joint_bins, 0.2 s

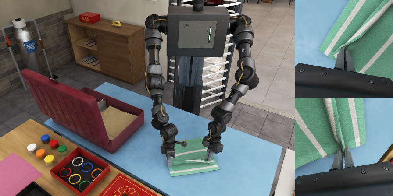R joints 45 -2 -27 28 -28 -55 -55, 648 -131 28, 18 5 -98, 96 22 19, 6. L joints 67 3 -124 51 -37 -5 93, 597 92 30, 21 -11 -97, -78 -62 -10, 3. Torso joints 936. Base. Camera 1521 -129 1104, -81 -11 -58, -11 99 -3

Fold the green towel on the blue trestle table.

125 129 126 133 129 131 129 29 128 127 128 126 127 130 128 40 128 128 128 128
